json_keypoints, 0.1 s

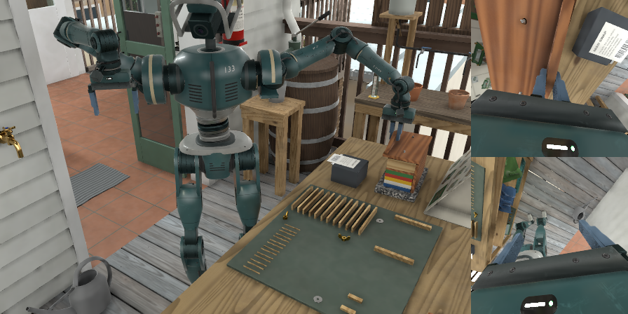R 351 -299 444, 0 0 -100, 0 -100 0, 110. L 136 698 190, 0 0 -100, -59 -81 0, 14. Base. Camera 1578 -10 920, -88 5 -47, 7 100 -3
{"right": {"points": [350.6, -299.4, 564.3, 350.6, -234.4, 444.3, 350.6, -364.4, 444.2]}, "left": {"points": [135.5, 697.8, 310.5, 125.9, 684.5, 190.4, 145.9, 711.8, 190.6]}, "base": [0.0, 0.0, 0.000]}

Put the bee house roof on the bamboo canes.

{"right": {"points": [350.5, -299.7, 564.2, 350.5, -234.7, 444.3, 350.6, -364.7, 444.2]}, "left": {"points": [135.7, 697.8, 306.8, 130.1, 690.0, 186.8, 141.9, 706.2, 186.9]}}
